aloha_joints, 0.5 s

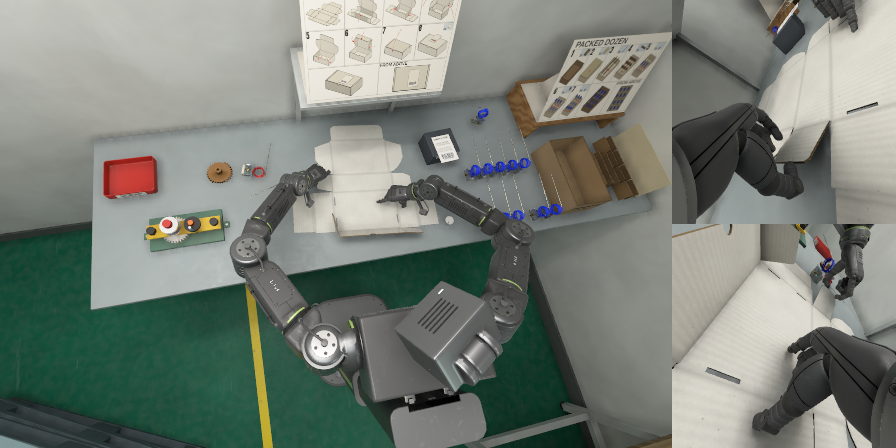R joints 57 46 -78 89 90 -47 -39, 514 -142 10, 0 -2 -100, 31 95 -2, 60, tips 14 -9 102, 12 91 103, 5 37 62, -8 34 56, -18 32 50. L joints 72 36 -95 70 106 -26 -44, 632 125 38, 21 -8 -97, -49 85 -18, 19, tips 14 -17 90, 14 -61 91, 5 -36 62, -9 -34 55, -18 -33 50. Torso joints 822. Base. Camera 142 246 1133, 27 -14 -95, -16 -98 9
[1.251, 0.624, -1.653, 1.224, 1.846, -0.454, -0.762, 0.24, 0.014, -0.017, 0.090, 0.014, -0.061, 0.091, 0.005, -0.036, 0.062, -0.009, -0.034, 0.055, -0.018, -0.033, 0.050, 1.002, 0.797, -1.364, 1.551, 1.563, -0.827, -0.682, 0.74, 0.014, -0.009, 0.102, 0.012, 0.091, 0.103, 0.005, 0.037, 0.062, -0.008, 0.034, 0.056, -0.018, 0.032, 0.050, 0.822, 0.000, 0.000, 0.000]

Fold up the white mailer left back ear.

[1.364, 0.544, -1.774, 1.272, 1.739, -0.408, -0.509, 0.14, 0.019, -0.025, 0.090, 0.014, -0.061, 0.091, 0.005, -0.036, 0.062, -0.009, -0.034, 0.055, -0.017, -0.033, 0.050, 0.997, 0.775, -1.376, 1.518, 1.557, -0.831, -0.689, 0.71, 0.016, -0.007, 0.102, 0.015, 0.093, 0.102, 0.006, 0.036, 0.062, -0.008, 0.034, 0.056, -0.017, 0.032, 0.050, 0.822, 0.000, 0.000, 0.000]
